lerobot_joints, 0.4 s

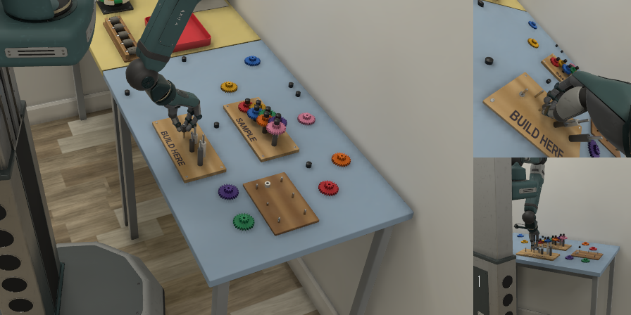R joints -22 84 125 -66 0, 347 134 55, 0 0 -100, 93 37 0, 6, tips 15 36 125, 24 57 125, 6 56 126. Torso joints 866. Base. Camera 280 -1133 1096, 12 73 -67, 99 -12 6
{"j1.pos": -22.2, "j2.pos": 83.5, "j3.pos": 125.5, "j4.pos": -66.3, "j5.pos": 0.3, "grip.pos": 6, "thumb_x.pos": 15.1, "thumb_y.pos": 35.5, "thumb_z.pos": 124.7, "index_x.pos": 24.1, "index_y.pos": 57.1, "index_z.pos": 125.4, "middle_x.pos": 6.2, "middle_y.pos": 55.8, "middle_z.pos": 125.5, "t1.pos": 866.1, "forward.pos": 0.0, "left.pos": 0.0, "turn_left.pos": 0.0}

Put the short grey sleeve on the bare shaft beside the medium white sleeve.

{"j1.pos": -22.3, "j2.pos": 87.5, "j3.pos": 121.3, "j4.pos": -66.1, "j5.pos": 0.3, "grip.pos": 0, "thumb_x.pos": 15.7, "thumb_y.pos": 42.1, "thumb_z.pos": 122.3, "index_x.pos": 23.3, "index_y.pos": 54.0, "index_z.pos": 124.3, "middle_x.pos": 5.9, "middle_y.pos": 53.5, "middle_z.pos": 124.5, "t1.pos": 866.2, "forward.pos": 0.0, "left.pos": 0.0, "turn_left.pos": 0.0}
